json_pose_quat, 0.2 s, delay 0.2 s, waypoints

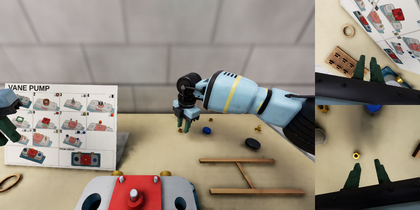R 625 -116 58, 1 -1 -100, -86 -50 0, 34. L 442 386 185, 1 0 -100, 50 -87 0, 14. Base. Camera 236 0 408, 86 0 -51, 0 -100 0
{"right": {"position": [0.625, -0.116, 0.058], "rotation": [0.002, 0.867, -0.498, 0.008], "gripper": 0.034}, "left": {"position": [0.442, 0.386, 0.185], "rotation": [0.000, 0.966, 0.258, 0.003], "gripper": 0.014}, "base": [0.000, 0.000, 0.000]}

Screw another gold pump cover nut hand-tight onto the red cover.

{"right": {"position": [0.623, -0.116, 0.058], "rotation": [0.002, 0.864, -0.503, 0.011]}, "left": {"position": [0.441, 0.386, 0.186], "rotation": [0.004, 0.966, 0.258, 0.002]}, "base": [0.036, 0.007, 0.000]}
